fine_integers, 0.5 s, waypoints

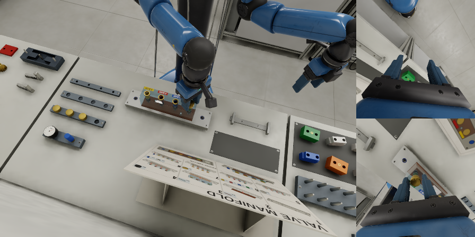R 435 132 950, 0 0 -100, 82 -57 0, 34. L 249 494 966, 0 0 -100, -57 82 0, 64. Base. Camera 783 180 1534, -43 -11 -90, -30 95 3
43545,13250,95034,27805,14593,6,3411,24854,49368,96636,9445,-29961,9,6378,0,0,0

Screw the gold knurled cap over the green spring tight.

43493,13265,95072,22135,22272,6,3411,24842,49358,96648,9446,-29963,7,6378,17,-20,-3
